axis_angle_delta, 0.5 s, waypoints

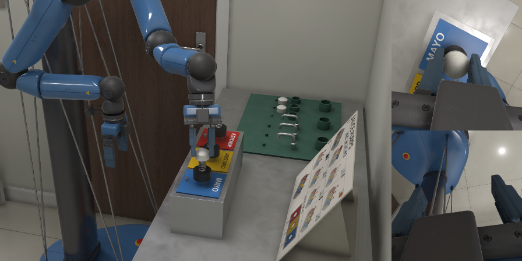R 162 -215 91, 0 0 -100, 0 -100 0, 94. L 468 -358 229, 12 -39 -91, -96 -28 0, 36. Base. Camera 736 -1519 925, -21 86 -47, 97 24 1

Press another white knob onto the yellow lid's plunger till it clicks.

right position: 0.0 0.1 0.0
left position: 1.0 5.0 4.9; rotation: -0.17 0.28 0.94 0.5; gripper: 5.6
base: 0.0 0.0 0.0
